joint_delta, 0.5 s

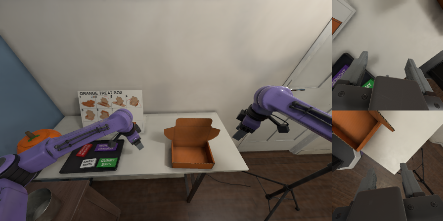R joints 136 78 57 114 -42 -111 20, 454 -351 233, 12 5 -99, 76 -64 6, 50. L joints 78 48 102 111 -71 -102 39, 503 138 125, 19 -11 -98, -81 -58 -9, 77. Torso joints 742. Base. Camera 135 -4 647, 76 -3 -64, -4 -100 0

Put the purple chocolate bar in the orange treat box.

R523457505410629352373500 L488617551331629386001500 T499
